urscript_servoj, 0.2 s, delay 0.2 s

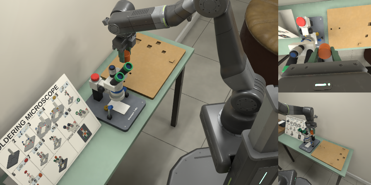R joints -65 34 78 0 68 11, 339 438 244, 1 0 -100, 80 -60 0, 41. Torso joints 417. Base. Camera -688 505 1236, 63 -8 -77, -13 -99 -1
servoj([-1.1298, 0.5854, 1.3646, -0.0027, 1.1832, 0.2001])
rq_move(160)
set_torso([0.417])
set_base([0.000, 0.000, 0.0000])

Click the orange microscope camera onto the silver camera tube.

servoj([-1.2550, 0.5490, 1.2226, 0.0002, 1.3614, 0.3233])
rq_move(184)
